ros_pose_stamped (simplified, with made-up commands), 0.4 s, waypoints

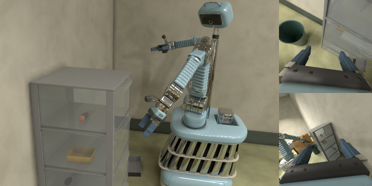R 364 -308 944, 50 86 -7, 84 -50 -19, 94. L 327 617 673, 55 19 -81, 33 -94 0, 93. Camera 198 1678 1175, 14 -95 -29, -99 -16 4
right_pose: {position: {x: 0.3644, y: -0.3079, z: 0.9442}, orientation: {x: -0.665, y: -0.305, z: -0.556, w: 0.395}}
right_gripper: {position: 0.0940}
left_pose: {position: {x: 0.3271, y: 0.6165, z: 0.6732}, orientation: {x: -0.938, y: -0.162, z: -0.302, w: 0.051}}
left_gripper: {position: 0.0933}

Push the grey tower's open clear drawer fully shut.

finished: true
